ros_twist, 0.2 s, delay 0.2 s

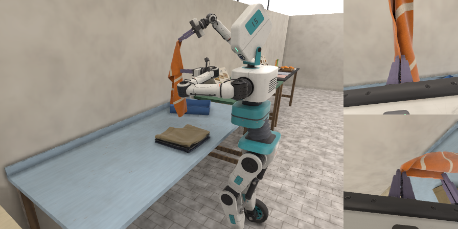R 590 -8 1446, 65 55 -53, -41 -34 -85, 3. L 564 1 1229, 100 0 -3, 0 -100 1, 3. Base. Camera -352 1382 1486, 56 -76 -34, -81 -59 -1

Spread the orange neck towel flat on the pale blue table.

right_twist: {linear: {x: -0.001, y: -0.033, z: -0.001}, angular: {x: 0.05, y: 0.04, z: -0.11}}
right_gripper: {position: 0.000}
left_twist: {linear: {x: 0.001, y: 0.063, z: 0.013}, angular: {x: 0.37, y: 0.08, z: -0.18}}
left_gripper: {position: 0.000}
cmd_vel: {linear: {x: 0.000, y: 0.000}, angular: {z: 0.00}}
